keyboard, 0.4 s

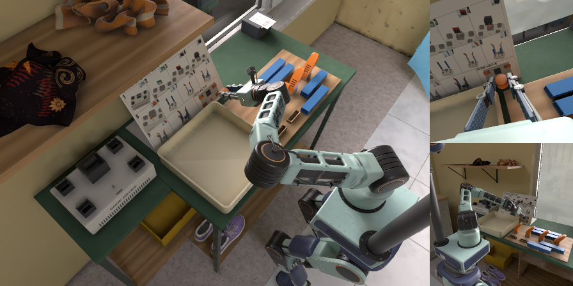R 49 972 873, -57 59 57, 71 1 71, 31. Base. Camera 1095, 0 84 54, 100 0 0

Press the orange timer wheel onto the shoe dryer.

> a67 r9 s71 q12 x10
